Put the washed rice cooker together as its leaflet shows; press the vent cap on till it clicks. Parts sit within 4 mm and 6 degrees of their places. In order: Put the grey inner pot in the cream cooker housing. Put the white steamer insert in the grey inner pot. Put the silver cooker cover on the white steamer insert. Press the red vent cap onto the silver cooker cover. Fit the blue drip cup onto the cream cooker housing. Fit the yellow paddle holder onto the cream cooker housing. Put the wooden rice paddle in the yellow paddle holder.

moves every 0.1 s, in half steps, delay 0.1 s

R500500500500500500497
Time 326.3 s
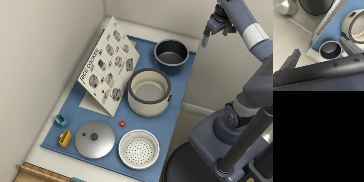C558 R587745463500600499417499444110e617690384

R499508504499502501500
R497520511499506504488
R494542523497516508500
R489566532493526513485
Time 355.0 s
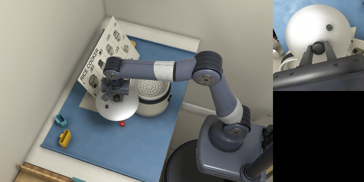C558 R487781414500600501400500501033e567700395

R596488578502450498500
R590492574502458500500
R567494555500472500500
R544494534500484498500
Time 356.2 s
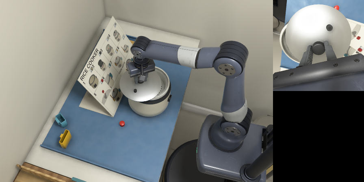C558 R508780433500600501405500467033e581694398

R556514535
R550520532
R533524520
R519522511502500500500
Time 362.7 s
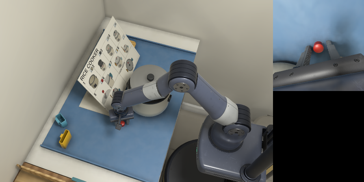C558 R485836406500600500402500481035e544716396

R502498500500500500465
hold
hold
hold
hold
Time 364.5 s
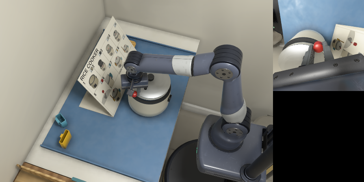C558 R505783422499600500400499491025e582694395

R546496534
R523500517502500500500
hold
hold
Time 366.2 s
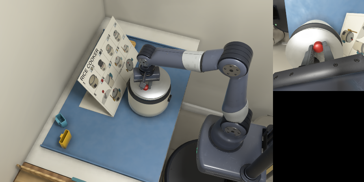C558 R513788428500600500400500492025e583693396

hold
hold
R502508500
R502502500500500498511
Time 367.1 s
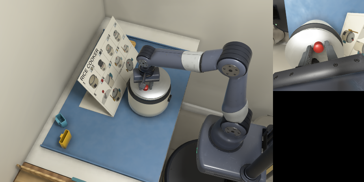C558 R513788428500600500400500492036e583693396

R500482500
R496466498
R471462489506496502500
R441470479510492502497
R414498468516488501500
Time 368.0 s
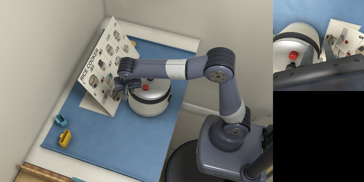C558 R487788418497598520403501478027e565700392

R389552471531476511497
R387548477531476513500
R385546481531476513500
R381546484529476515500
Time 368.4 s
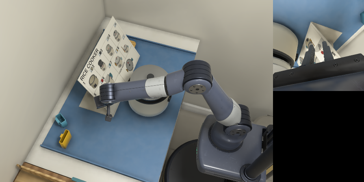C558 R463799412484591539408501462024e547712386

R383544489527476515495
R382540494527478515500
R380540496525478515500
R384538499521482515500
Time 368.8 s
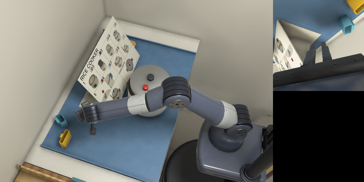C558 R437809409469579552415501447019e532730381

R396536501517486513500
R426524501510490510500
R452516500506492506500
R478504503
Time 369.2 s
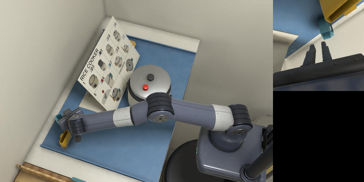C558 R418816408458571556420501440019e523748380

hold
R500498504
hold
hold
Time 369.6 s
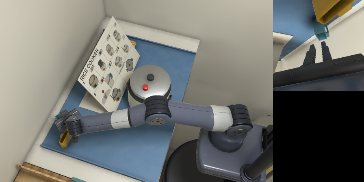C558 R416816408457571556421501438019e522749380

hold
hold
R504496502
hold
hold
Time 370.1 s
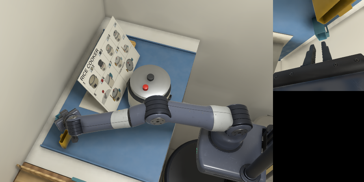C558 R416816408457571556421500438019e522749380

hold
R500506504
R496516506500498500500
R495530512500496500500
R493538514498496500500
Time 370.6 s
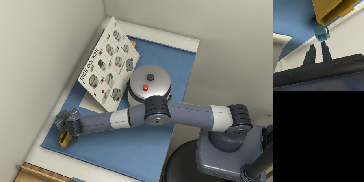C558 R415819409456571556422501438019e521752381

R493534512
R496522508500498500500
R500510504
hold
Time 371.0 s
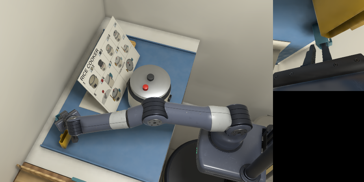C558 R413825411456571555423501436019e520756382

hold
R502496502
R502496502500500500481
hold
hold
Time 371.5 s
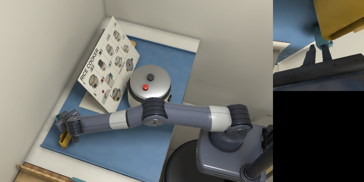C558 R413825411455571555423501436017e520756382

hold
hold
hold
R502484502
R506464502500500498500
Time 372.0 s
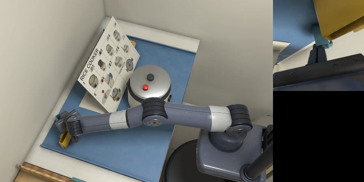C558 R413825411455571555423501436002e520756382

R526440499499494486500
R550426496498488468500
R580424492494478452500
R604434487487468441500
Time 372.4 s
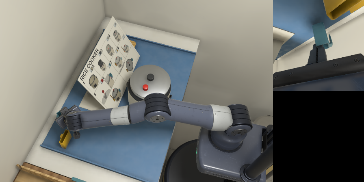C558 R418814410461576553427509433002e523747382

R615442487479458439500
R614452489471450441500
R610456501464442450500
R601464513460438462500
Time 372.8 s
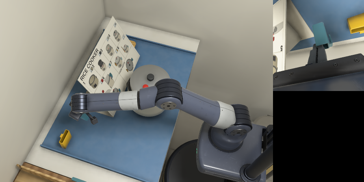C558 R443801408487595530464523410002e535725389

R594470532455432474500
R580476546451432486500
R569482561450430500500
R557488569453430514500
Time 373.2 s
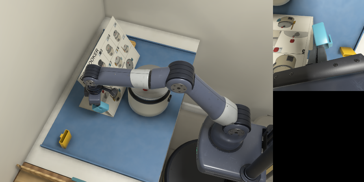C558 R459795414496600498508499400002e543718399

R546492576455432526500
R540496580460436536500
R542504584464440548500
R546510584471444555500
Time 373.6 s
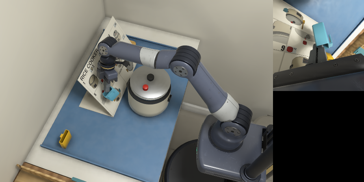C558 R469793430490592462557474422002e548718415

R550520580479452557500
R551530572485462555500
R542528550490476539500
R529522527497486522500
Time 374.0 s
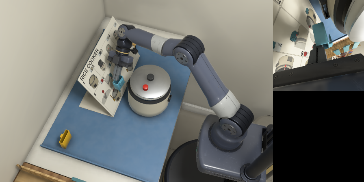C558 R478798448473575439587492451002e554723432

R514512509500494510500
R506504502500498504500
hold
hold
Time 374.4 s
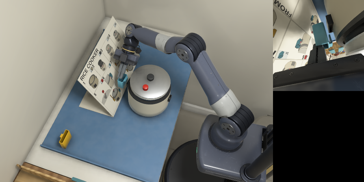C558 R482801452469570436590501457002e556725435

hold
hold
R502498498
R502498496
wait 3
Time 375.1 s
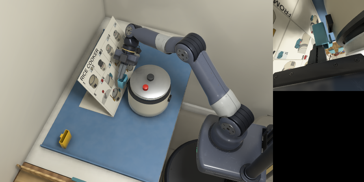C558 R482801451469570436590501457002e556725435

R508500506
R515500511498500500500
R517504515
R517508513498498500500
R512510507
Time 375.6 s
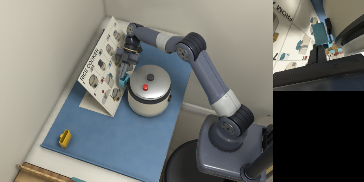C558 R484802454469570435590500457002e557726437

R506512502
hold
hold
hold
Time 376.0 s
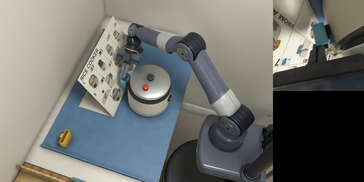C558 R485804455470569435591500458002e557727438

R502508500
R502520500
R502524498
R500516498
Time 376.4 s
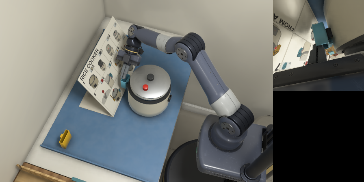C558 R485808455470569435591500458002e556728439

R500508498
R502502500
hold
hold
R502500498500500500513
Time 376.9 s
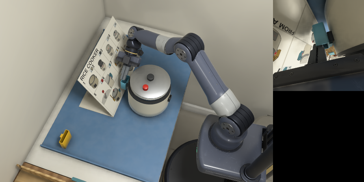C558 R485809455470569435591500458002e556729439

hold
hold
hold
hold
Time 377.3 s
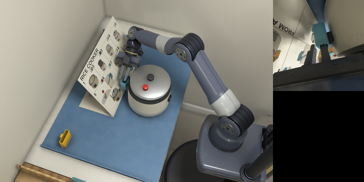C558 R485809455470569435591500458015e556729439

hold
R502480500
R500460496500502500504
R485436483502510498500
R466422464504518496508
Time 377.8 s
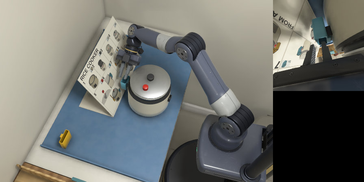C558 R484801453468570436589499455019e557725436

R443432439508528496500
R428452421510538496511
R426466407512546493500
R429474399512550489513
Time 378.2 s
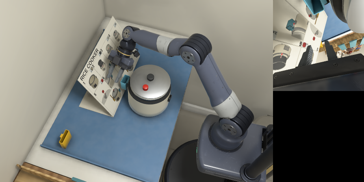C558 R470790437456576451574499433038e559712420

R441484395509554488500
R449490392509556488512
R457498396507554488500
R457508404505552488511
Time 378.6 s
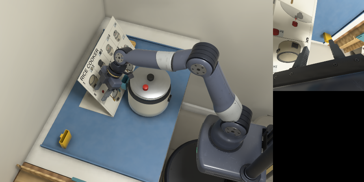C558 R459789414450583476542500409058e561704402

R450520414505552486500
R440530425503550486511
R427544433501550486500
R419552440499550486509
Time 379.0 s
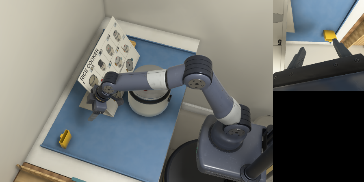C558 R448794399453588495511500401078e555706393

R415558446497548486500
R418556458497542488505
R422554464498536492500
R432546467498528494500
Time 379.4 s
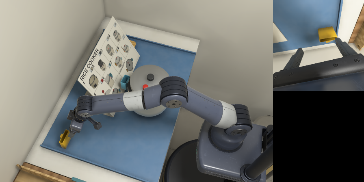C558 R428808386465593510475501403091e531731383

R451532476498518496500
R467520486498510498500
R484508493
hold
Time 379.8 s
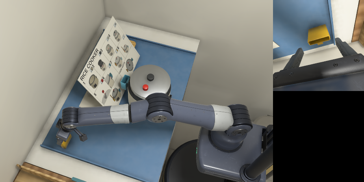C558 R420814382468594512466500406091e523747380

R502498502500500502500
hold
hold
hold
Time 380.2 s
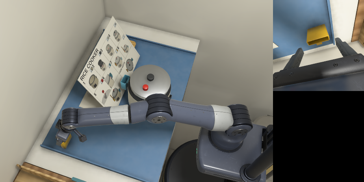C558 R420814382468594512466500406091e523747380

hold
hold
R502496502
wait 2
R504498502
hold
R502504502
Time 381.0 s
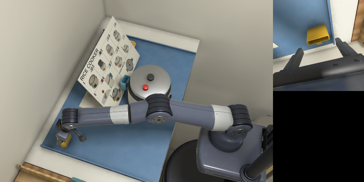C558 R420814382468594512466500406091e523746380

R500514502
R498528502
R496540502
R496542502
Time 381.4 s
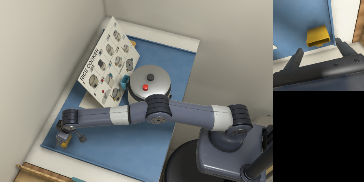C558 R420818382468594512466500406091e522750380

R498532502
R500516502
R502506502
hold
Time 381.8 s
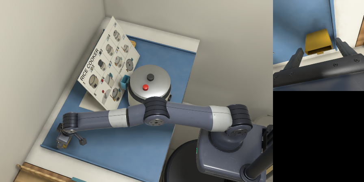C558 R419825383468594512466500406091e521753380

hold
R502496502500500500460
R502498502500500500460
R502498502500500500460
